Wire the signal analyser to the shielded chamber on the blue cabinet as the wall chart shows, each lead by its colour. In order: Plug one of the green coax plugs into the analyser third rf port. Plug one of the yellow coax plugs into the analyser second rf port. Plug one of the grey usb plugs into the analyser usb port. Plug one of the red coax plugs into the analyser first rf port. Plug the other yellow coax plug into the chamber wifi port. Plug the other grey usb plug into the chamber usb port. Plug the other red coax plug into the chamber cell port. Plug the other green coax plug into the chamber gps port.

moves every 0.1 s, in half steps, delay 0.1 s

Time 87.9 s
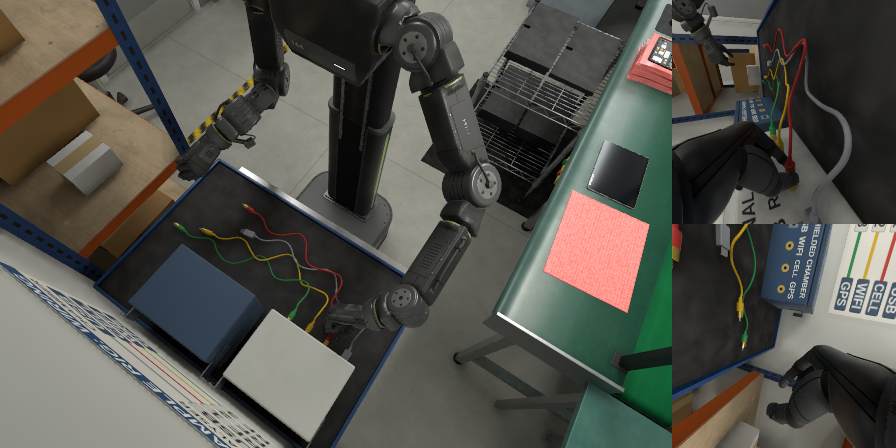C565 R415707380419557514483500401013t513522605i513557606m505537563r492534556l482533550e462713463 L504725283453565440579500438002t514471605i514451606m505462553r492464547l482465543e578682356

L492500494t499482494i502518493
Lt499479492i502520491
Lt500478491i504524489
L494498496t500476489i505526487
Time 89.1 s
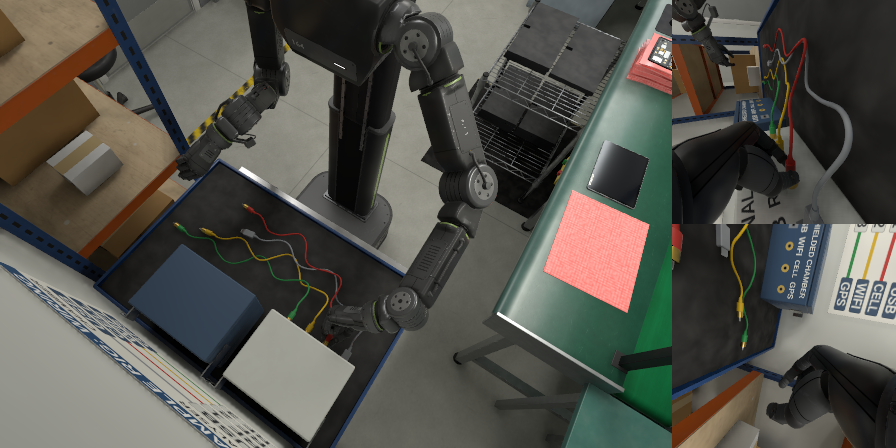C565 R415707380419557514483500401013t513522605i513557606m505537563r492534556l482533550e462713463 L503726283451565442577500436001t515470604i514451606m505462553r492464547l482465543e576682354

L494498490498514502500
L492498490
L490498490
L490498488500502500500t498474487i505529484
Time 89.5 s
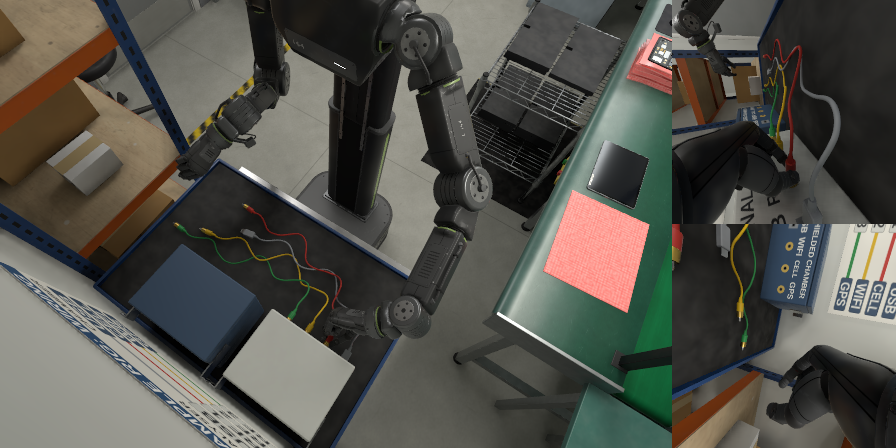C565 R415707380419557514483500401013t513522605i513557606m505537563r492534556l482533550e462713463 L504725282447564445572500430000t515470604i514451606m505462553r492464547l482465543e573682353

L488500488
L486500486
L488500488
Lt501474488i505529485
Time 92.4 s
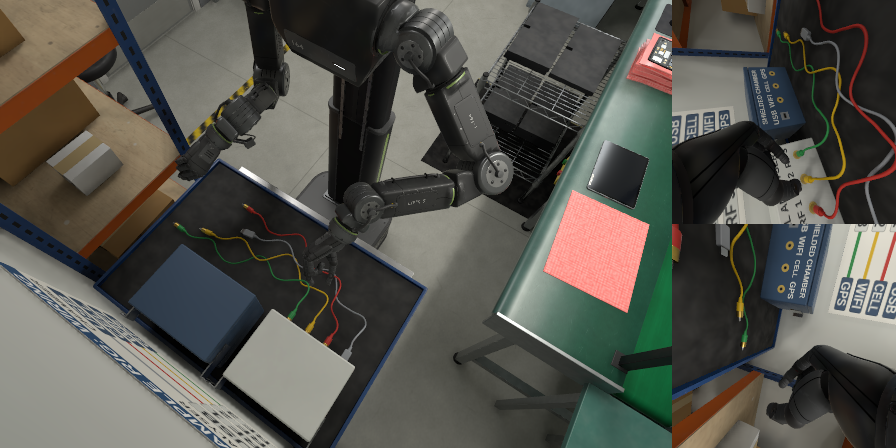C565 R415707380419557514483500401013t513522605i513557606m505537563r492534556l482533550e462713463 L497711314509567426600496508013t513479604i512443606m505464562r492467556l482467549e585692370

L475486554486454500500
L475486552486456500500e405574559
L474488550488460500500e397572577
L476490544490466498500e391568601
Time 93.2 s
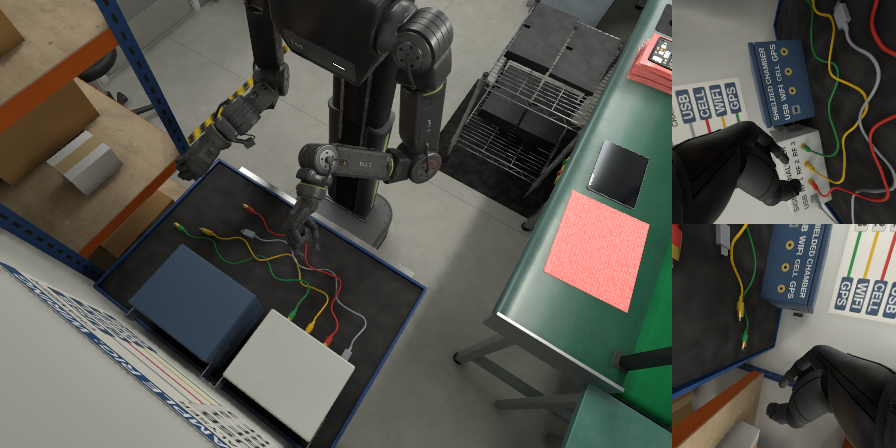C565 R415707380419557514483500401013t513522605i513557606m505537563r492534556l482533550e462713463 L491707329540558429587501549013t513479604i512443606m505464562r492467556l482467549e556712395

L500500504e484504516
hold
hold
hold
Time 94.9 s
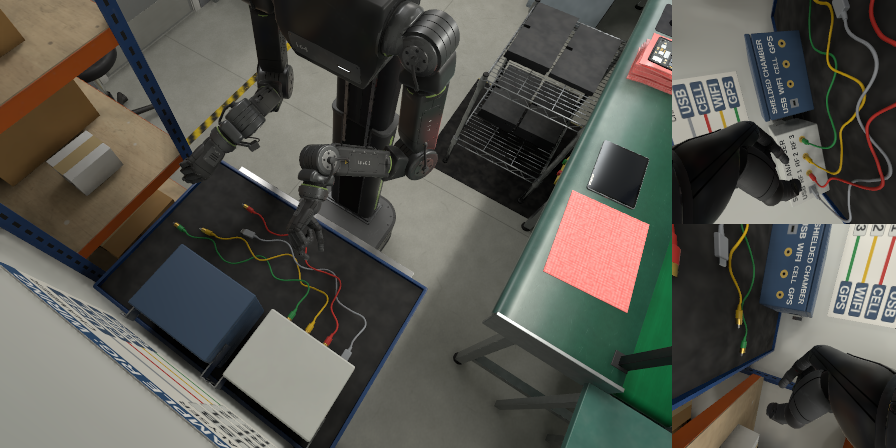C565 R421707376419558514483500401013t513522605i513557606m505537563r492534556l482533550e470713456 L497707325541557429586500550013t513479604i512443606m505464562r492467556l482467549e564712391

B500547500
B500552500
B501557501
B501560501
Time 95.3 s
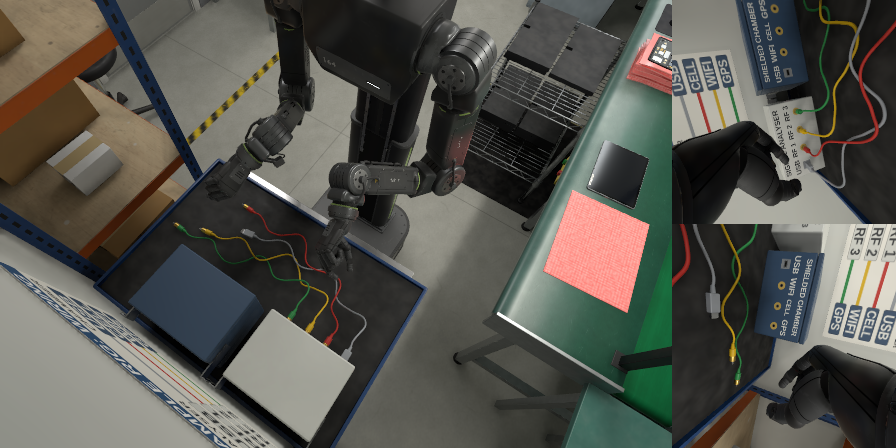C565 R439707363419558514483500401013t513522605i513557606m505537563r492534556l482533550e489713444 L515707312541557429586500551013t513479604i512443606m505464562r492467556l482467549e582712378

B501563500
B501564500
B501564500
B501562500
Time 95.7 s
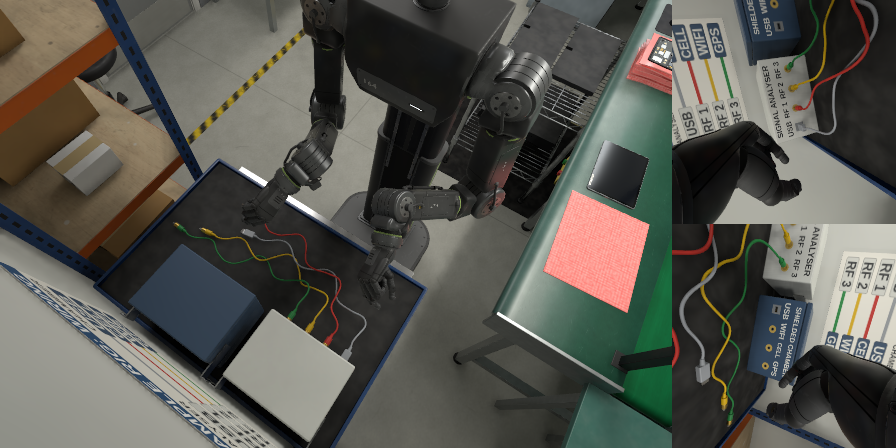C565 R462707347419557514483500401013t513522605i513557606m505537563r492534556l482533550e512713427 L538707296541557429586501551013t513479604i512443606m505464562r492467556l482467549e605712362

B501560500
B500557501
B500552501
B501546500
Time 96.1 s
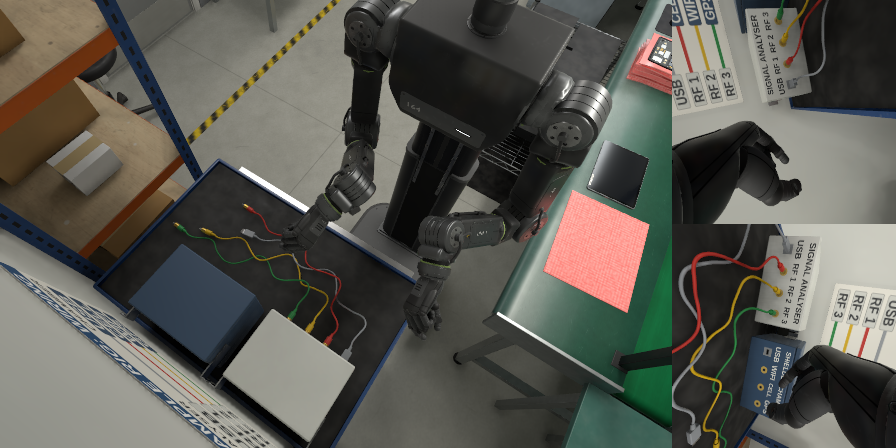C565 R484707331419557514483500401013t513522605i513557606m505537563r492534556l482533550e532713413 L560707280541557429586501551013t513479604i512443606m505464562r492467556l482467549e625712348

B501540500
B500533500
B500525500
B500516500
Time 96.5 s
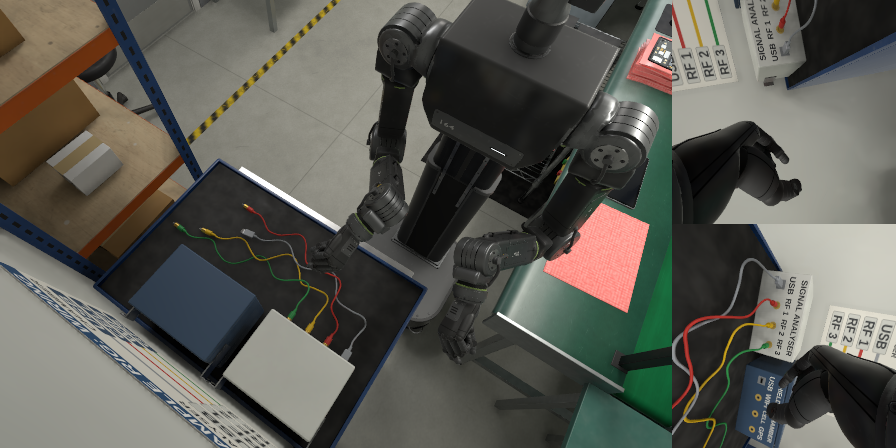C565 R497707322419557514483500401013t513522605i513557606m505537563r492534556l482533550e544713404 L574707271541557429586501551013t513479604i512443606m505464562r492467556l482467549e637712339

B500508500
hold
hold
hold
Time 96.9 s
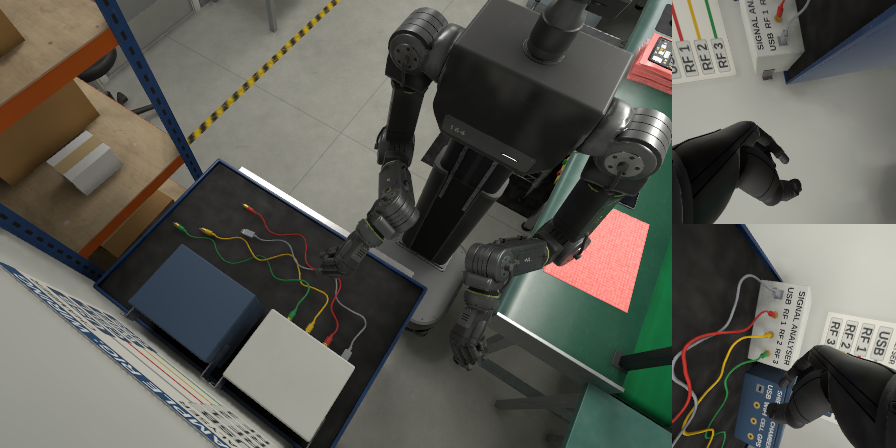C565 R499707320419557514483500401013t513522605i513557606m505537563r492534556l482533550e546713403 L576707269541557429586501551013t513479604i512443606m505464562r492467556l482467549e639712338

hold
hold
R476502512500502500500
R446508527500504498500
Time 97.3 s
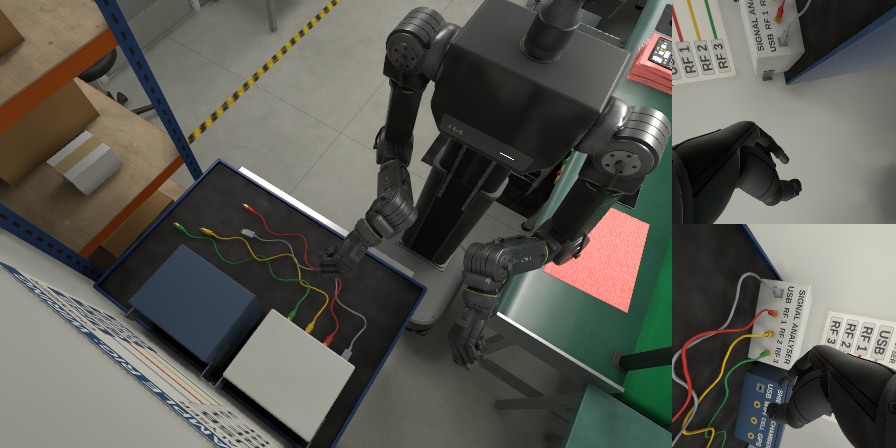C565 R499707320419557514483500401013t513522605i513557606m505537563r492534556l482533550e546713403 L576707269541557429586501551013t513479604i512443606m505464562r492467556l482467549e639712338

R414514541498508496500
R398516549498510496500
R389518553498510496500
R387518553498510496500
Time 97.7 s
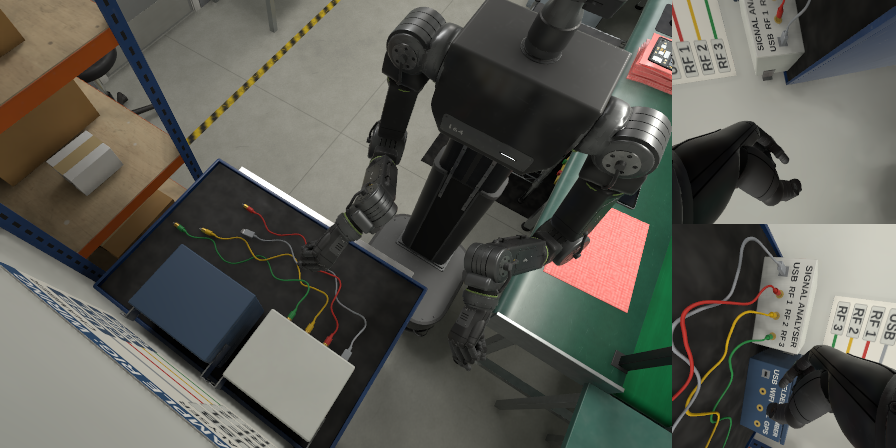C565 R484710327421559517479500402013t513522605i513557606m505537563r492534556l482533550e538713408 L576707269541557429586501551013t513479604i512443606m505464562r492467556l482467549e639712338

R385518553498512496500
R385518553498512496500
R385518553498510496500
R385518553500510496500
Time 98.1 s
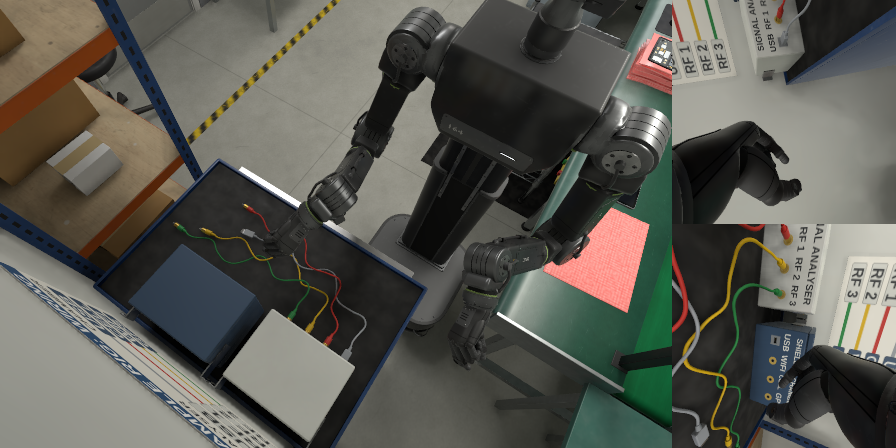C565 R464714337424562522472499404013t513522605i513557606m505537563r492534556l482533550e528712414 L576707269541557429586501551013t513479604i512443606m505464562r492467556l482467549e639712338

R385518555500510496500
R385518555498512496500
R387518553498512496500
R392518549498510498500
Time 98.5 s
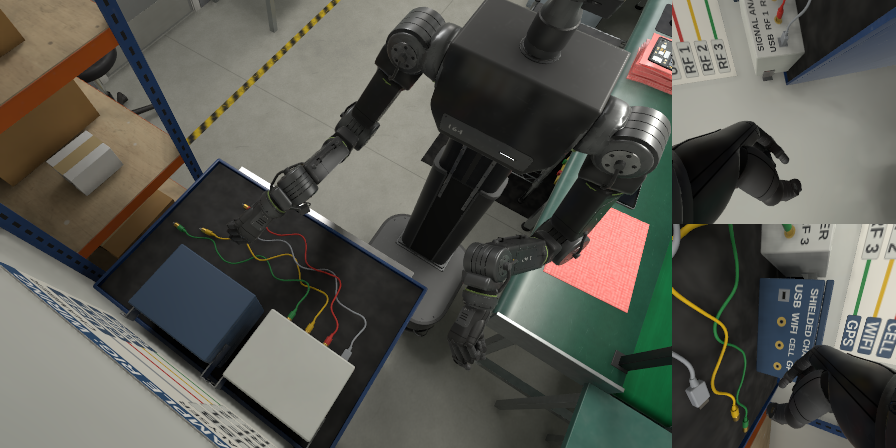C565 R443717347428564526466500406013t513522605i513557606m505537563r492534556l482533550e518708417 L576707269541557429586501551013t513479604i512443606m505464562r492467556l482467549e639712338

R408528539500510498500
R428538527498510496500
R456542512498510496500
R480538500500508498500
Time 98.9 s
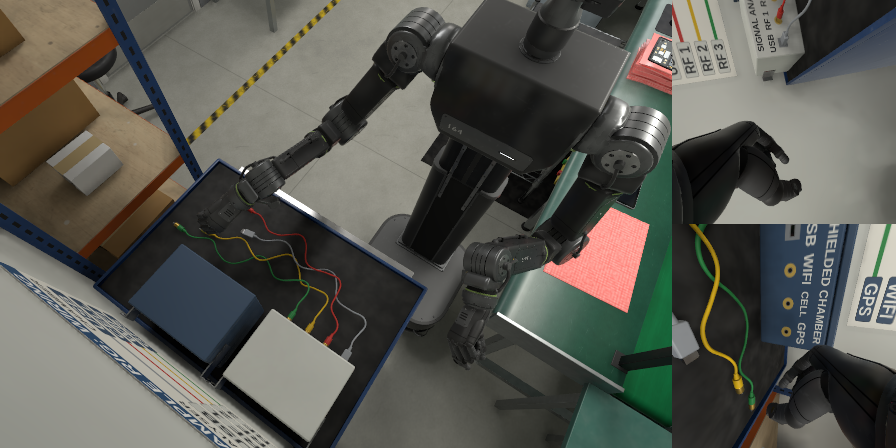C565 R427723353431566530460500408013t513522605i513557606m505537563r492534556l482533550e512706417 L575707270541557429586501551013t513479604i512443606m505464562r492467556l482467549e639712338

R496526496
R502514496500502500500
hold
hold
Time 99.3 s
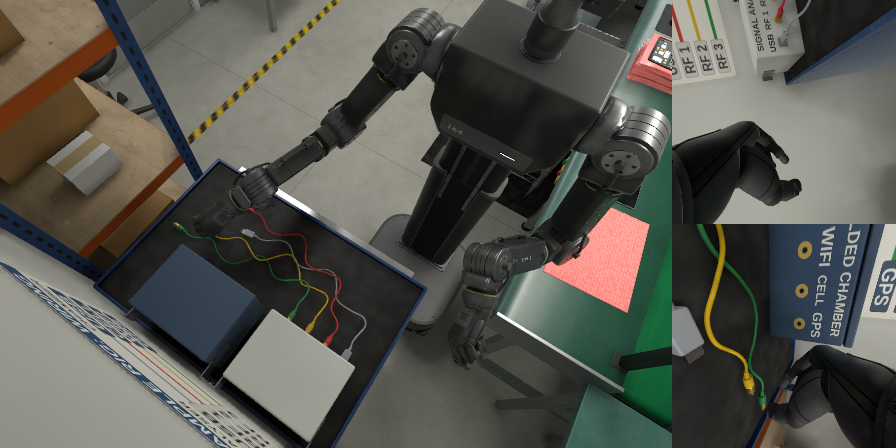C565 R425727353432566532457500410013t513522605i513557606m505537563r492534556l482533550e513706415 L576707269541557429586501551013t513479604i512443606m505464562r492467556l482467549e639712338

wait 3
R504498500
R506498500
hold
R504498500
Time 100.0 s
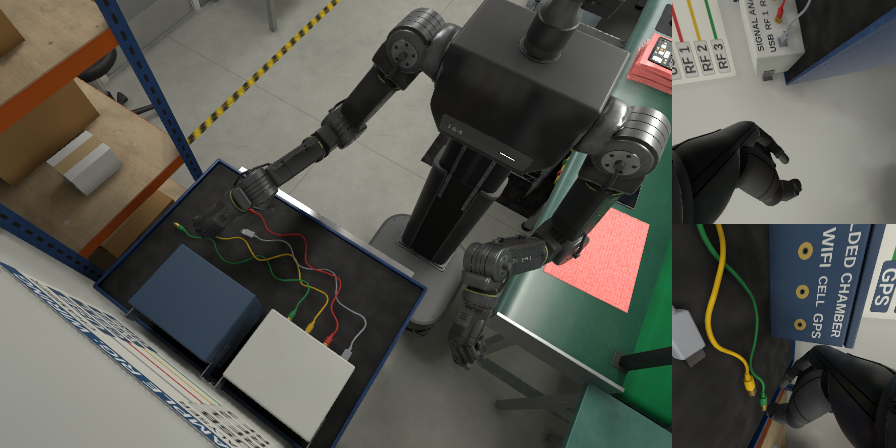C565 R425728353432566532457500410013t513522605i513557606m505537563r492534556l482533550e513706415 L575707269541557429586500551013t513479604i512443606m505464562r492467556l482467549e639712338

hold
hold
R502518500500502500500
R500536498500504500500
R502548498500504500500
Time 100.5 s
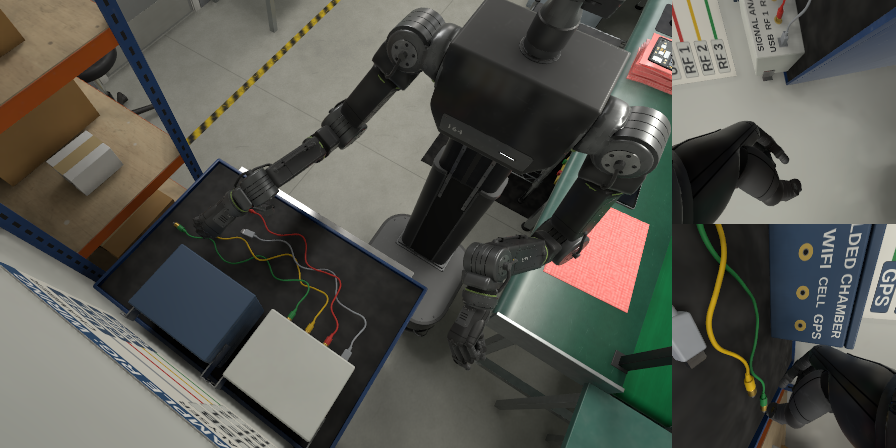C565 R425729353433566533457500410013t513522605i513557606m505537563r492534556l482533550e514707414 L575707270541557429586501551013t513479604i512443606m505464562r492467556l482467549e639712338

R502544498500504500500
R502534500
R502524500
hold
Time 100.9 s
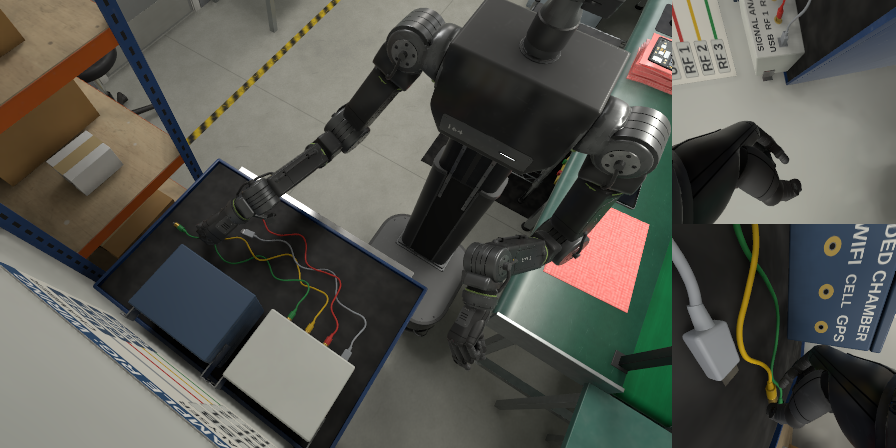C565 R425737352434567534455500411013t513522605i513557606m505537563r492534556l482533550e515708412 L575707269541557429586500551013t513479604i512443606m505464562r492467556l482467549e639712338

R502506502
hold
hold
Rt500503500i501496500
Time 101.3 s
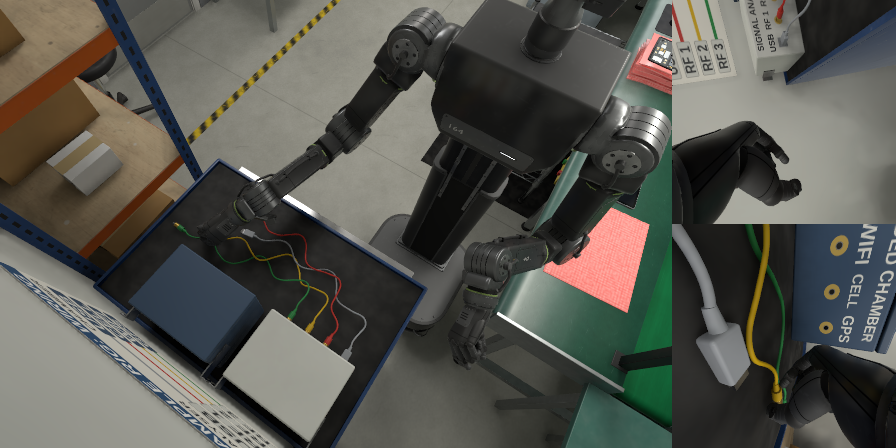C565 R425738352433566534455500411013t513522605i512557606m505537563r492534556l482533550e516708412 L576707270541557429586501551013t513479604i512443606m505464562r492467556l482467549e639712338

Rt500506500i501494500
Ri501493500
Rt500505500i501492500
Rt500505500i501491499
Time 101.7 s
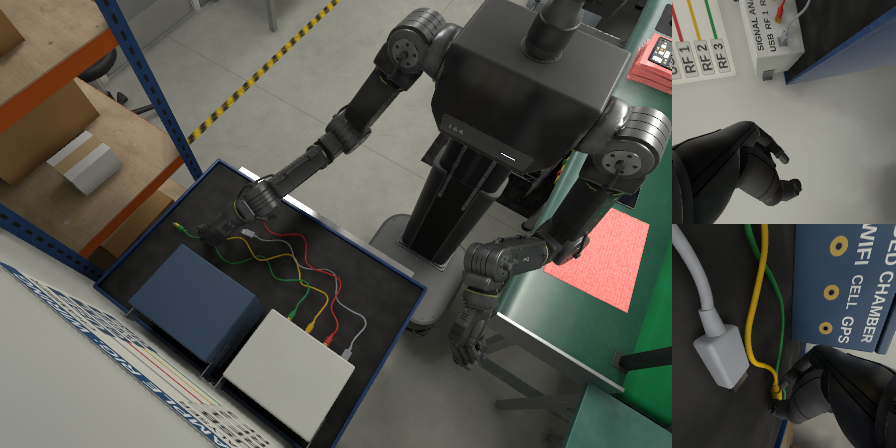C565 R425737352433566534455499411006t513527605i512555607m505537563r492534556l482533550e516708412 L576707269541557429586501551013t513479604i512443606m505464562r492467556l482467549e639712338

Rt500505500i502490499
Rt500505500i501494499
Rt500504499i502489498
Rt501512496i503481494m500500498r500500498l500500498
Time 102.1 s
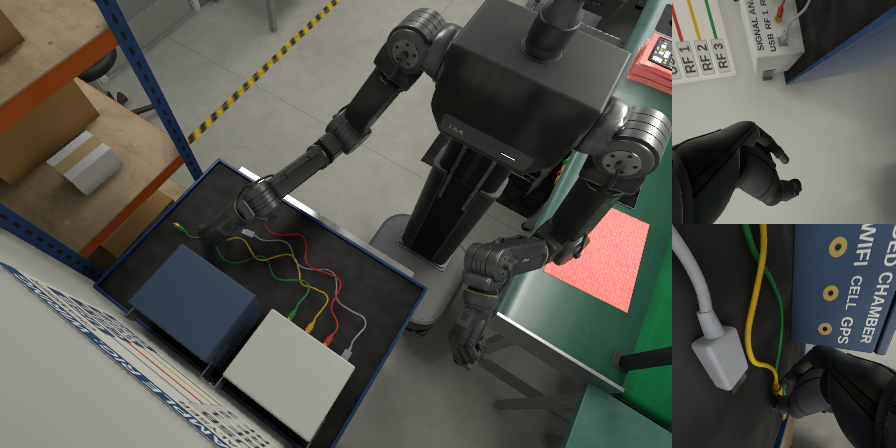C565 R425737352433566533455499411001t513531605i512554607m505537563r492534556l482533550e516708412 L576707269541557429586501551013t513479604i512443606m505464562r492467556l482467549e639712338

Rt502518492i505474490m500500497l501500498
R500504506t502520491i505472488r500500497l501500498
R502492506502494498500m500500497l501500498
R502478506502486498500t502519492i505473489r500500498
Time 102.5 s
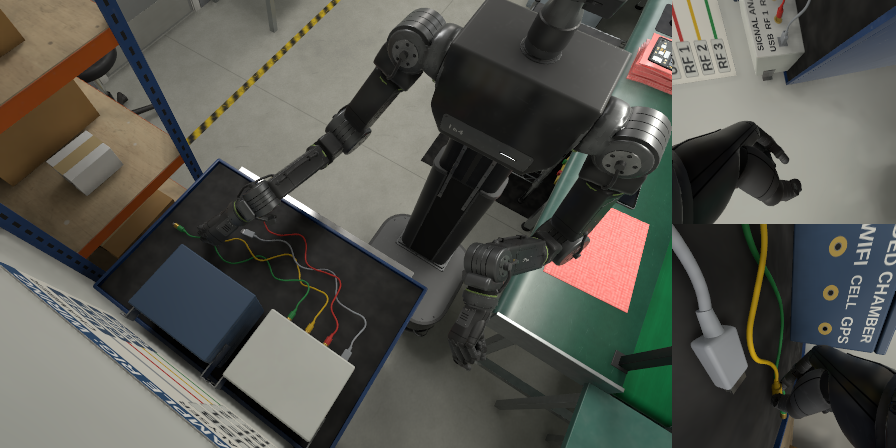C565 R425737352433566533455500410000t513533604i513551607m505537559r492534553l483533548e515708412 L576707269541557429586501551013t513479604i512443606m505464562r492467556l482467549e639712338

R506462504500476498500m500500497r500500498l500500498
R512452500500468498500r500500498l500500498
R526460492500460498500
R540472486502456496500m500500498r500500498l500501498
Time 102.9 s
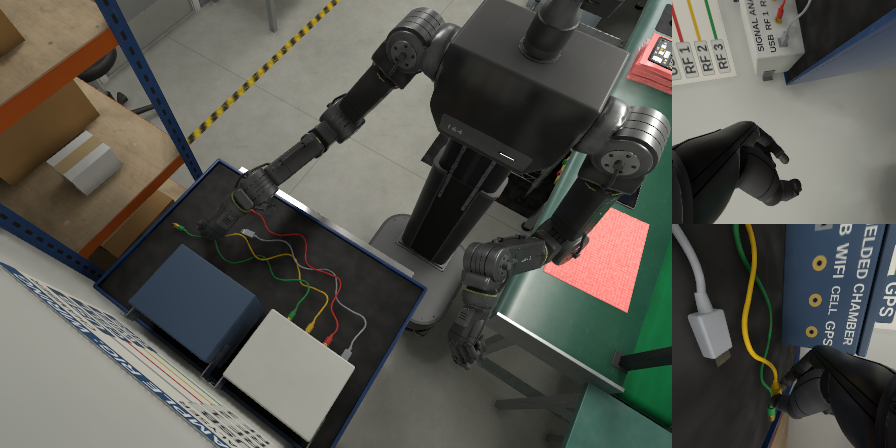C565 R427731351429567521472500404000t513532605i513551607m505537557r492534550l482533545e511704422 L575707270541557429586501551013t513479604i512443606m505464562r492467556l482467549e639712338

R548482480502454494500
R552488478502454492500
R552488478502454492500m500500498r500501498l500501499
R552488478500454492500
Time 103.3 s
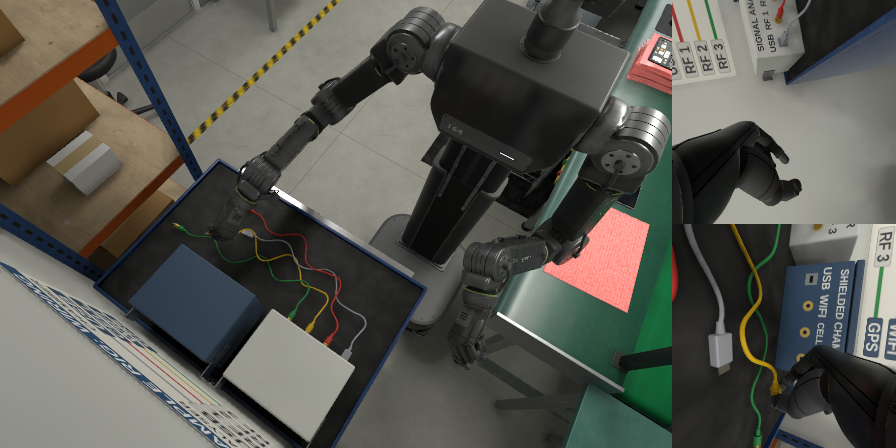C565 R435728347428569503499502400000t513532605i513550607m505537555r492534549l482534544e505698431 L575707270541557429586500551013t513479604i512443606m505464562r492467556l482467549e639712338

R552490480500454492500
R552488478500454492500
R552488478502454492500
R552488478502454492500m500501499r500501499
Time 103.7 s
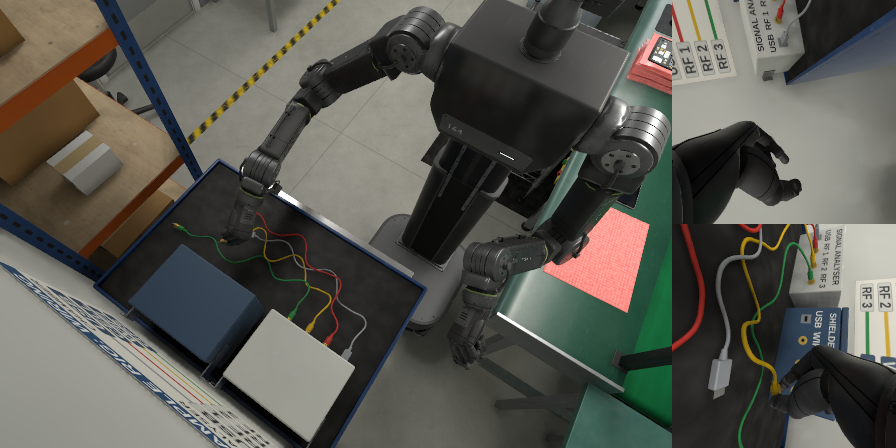C565 R444727342433572484526503404000t513532605i513550607m505537554r492535547l482535543e497690438 L575707270541557429586501551013t513479604i512443606m505464562r492467556l482467549e639712338

R552488478502454492500
R550488478502454492500e458452502
R550488478502454490500
R550488478502456490500
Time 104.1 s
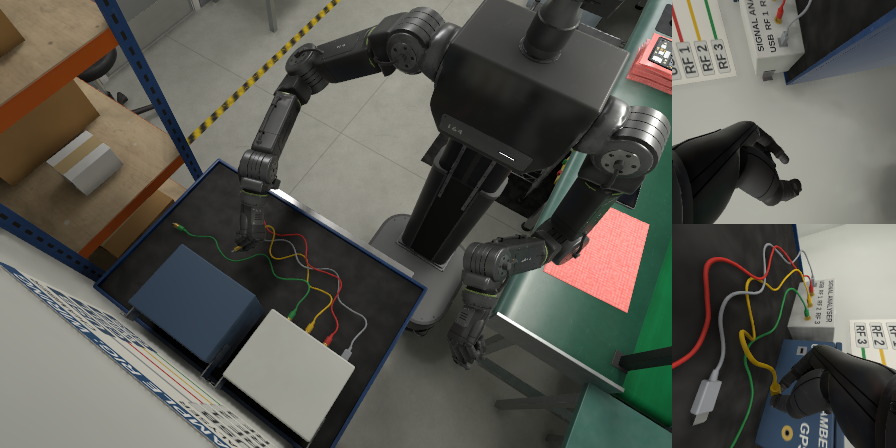C565 R452725337443575468552502414000t513532605i513550607m505538553r492536547l482535543e489681439 L575707270541557429586500551013t513479604i512443606m505464562r492467556l482467549e639713338

R548488476502456492500
R542488474500454494500
R524494468494456500500
R508500464486460506500
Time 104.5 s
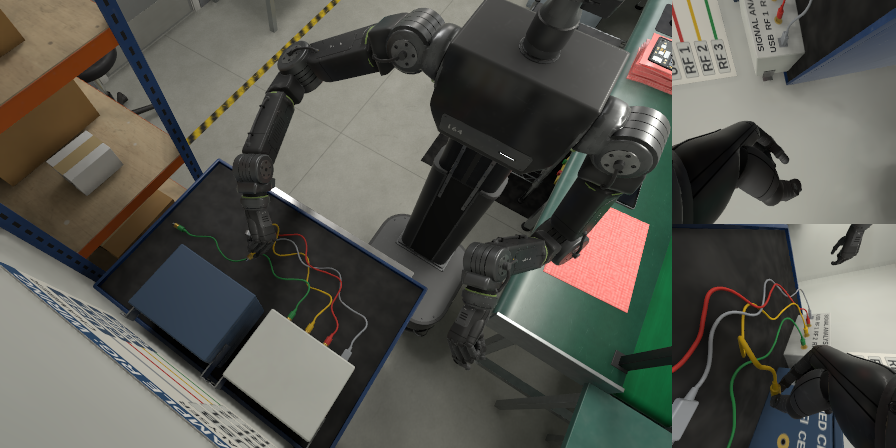C565 R459724332456577454573501431000t513532605i513550607m505538553r492536547l482535543e486679435 L575707270541557429586501551013t513479604i512443606m505464562r492467556l482467549e639713338

R492504464482466510500
R486506466482472510500
R486506474486480510500
R490504482490486508500t501515495i503481493r499501500l500500499
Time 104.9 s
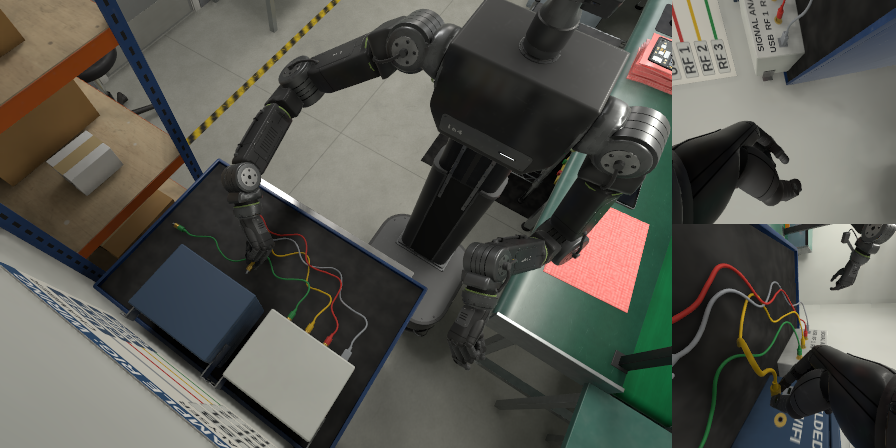C565 R457725325462569439584499446000t513532605i513550607m505538553r492536547l482535543e488684428 L575707270541557429586500551013t513479604i512443606m505464562r492467556l482467549e639713338

R496502490t501510497i502486496
hold
R502498500498500502500t501512496
hold
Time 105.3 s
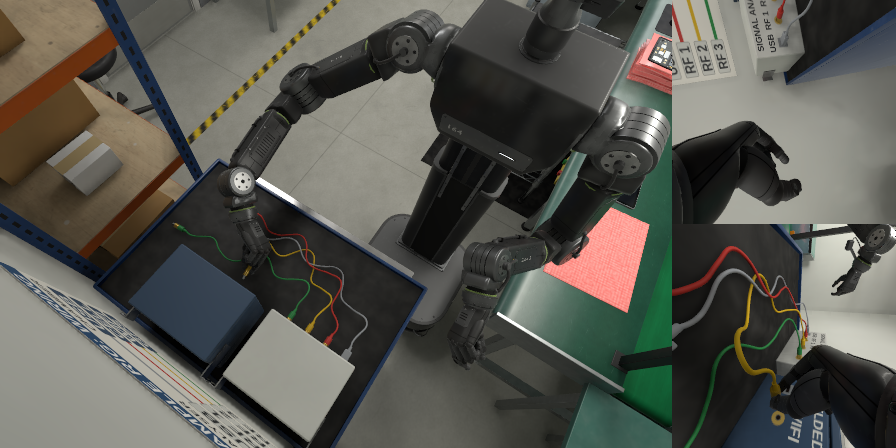C565 R456725324462567436586499449001t512530605i513550607m505538553r491536547l481535542e488686426 L575707270541557429586500551013t513479604i512443606m505464562r492467556l482467549e639713338

hold
hold
R500500498502506500500t502515495i503483494
R500500494502514500500
R498498490500520500500
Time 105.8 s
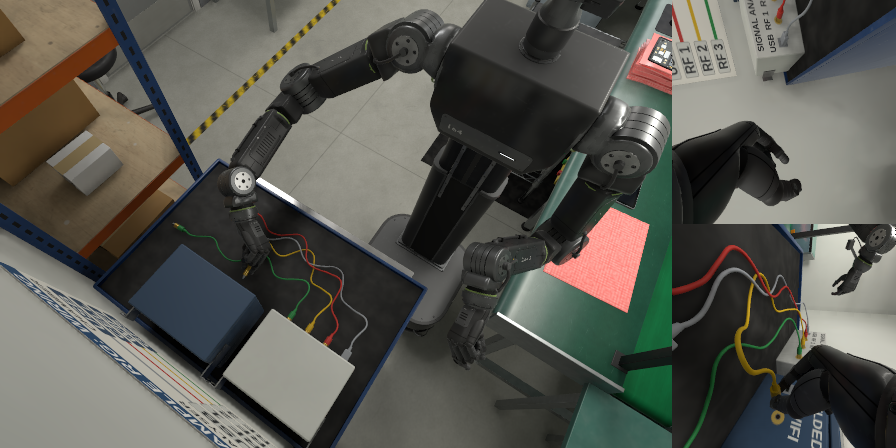C565 R456725324461567437585500447001t512530605i513550607m505538553r491536547l481535542e488686426 L575707270541557429586500551013t513479604i512443606m505464562r492467556l482467549e639713338

R498498488500522502500t502516494
R496498486500522502500
R494498486500520502500
R496498488498514500500
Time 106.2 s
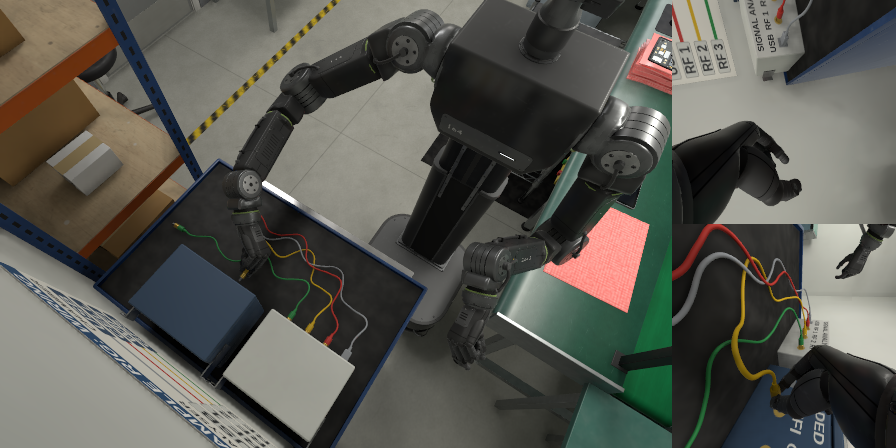C565 R454726322452567443577500436001t512531605i513550607m505538553r491536547l481535542e488686426 L575707270541557429586501551013t513479604i512443606m505464562r492467556l482467549e639713338

R496498492498510500500
hold
R502498498
hold
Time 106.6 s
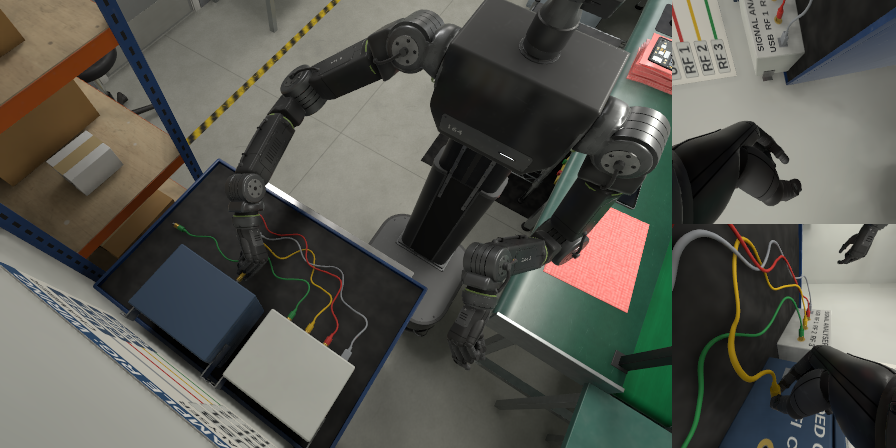C565 R453726320449567445573500432001t512531605i513550607m505538553r491536547l481535542e488686425 L575707269541557429586500551013t513479604i512443606m505464562r492467556l482467549e639713338

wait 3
R504496498
hold
R504496496
R502496496
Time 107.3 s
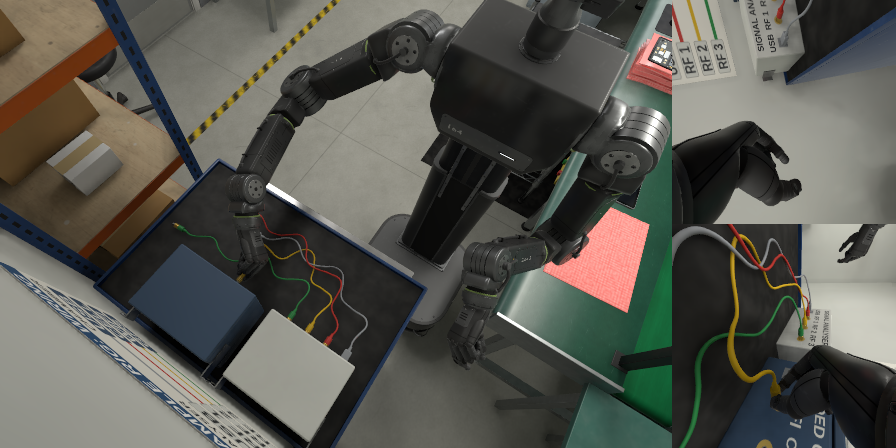C565 R453725320449567445573500432001t512531605i513550607m505538553r491536547l481535542e488686425 L575707270541557429586500551013t513479604i512443606m505464562r492467556l482467549e639713338

R500498496
R500498496
R500498496
R500498496
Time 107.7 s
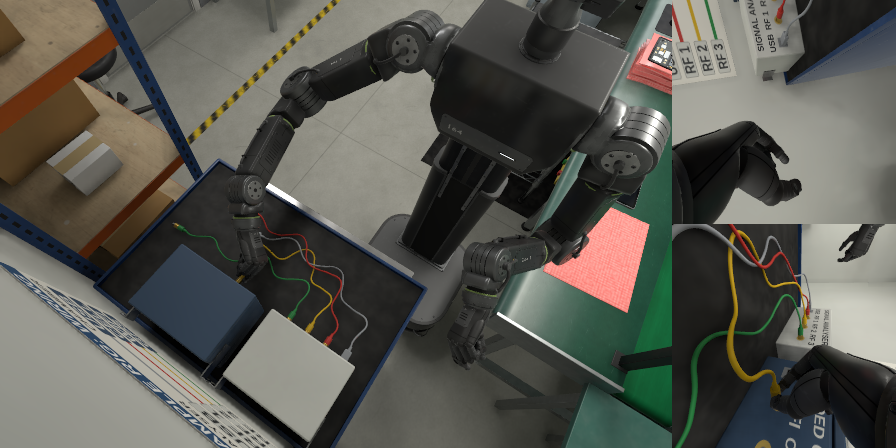C565 R453725319449567445573500432001t512531605i513550607m505538553r491536547l481535542e488687424 L575707270541557429586500551013t513479604i512443606m505464562r492467556l482467549e639713338

R498498496
R498498494t503517494i503482493
R496498494t503520492i503479492
R502498500t504522490i504477490
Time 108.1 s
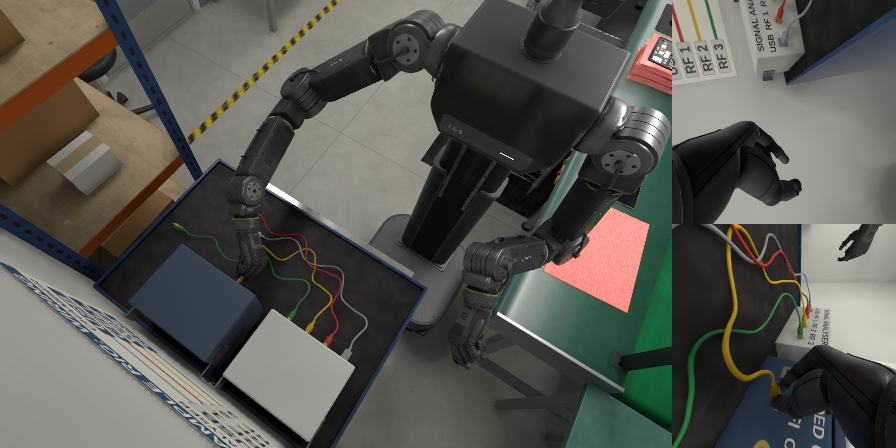C565 R453725318449567445573500432001t513531605i514550607m505538553r491536547l481535542e488687422 L576707270541557429586501551013t513479604i512443606m505464562r492467556l482467549e639713338

Rt503523490i502476489
Ri502475489
hold
hold
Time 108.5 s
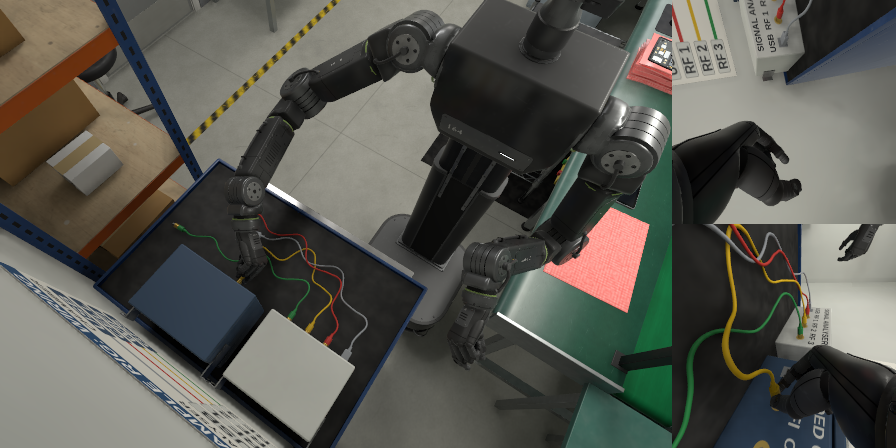C565 R453725318449567445573500432000t513531605i514550607m505538553r491536547l481535542e488687423 L575707269541557429586500551013t513479604i512443606m505464562r492467556l482467549e639713338

hold
R500500500
R498500498
Rt504524490
